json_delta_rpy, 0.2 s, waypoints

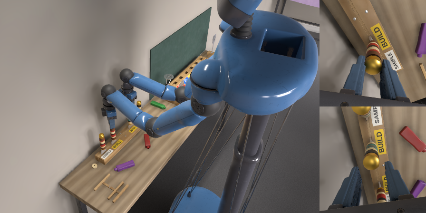R 574 -100 203, 0 0 -100, -98 19 0, 41. L 603 47 186, 0 0 -100, -64 77 0, 28. Base. Camera -54 1046 1296, 27 -72 -64, -93 -38 3

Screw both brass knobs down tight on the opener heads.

{"right": {"position": {"x": -1.3, "y": -9.7, "z": -14.4}}, "left": {"position": {"x": -0.1, "y": -0.4, "z": 0.4}, "grip": 0.00}, "base": {"forward": 0.1, "left": 0.1, "turn_left": 0.0}}
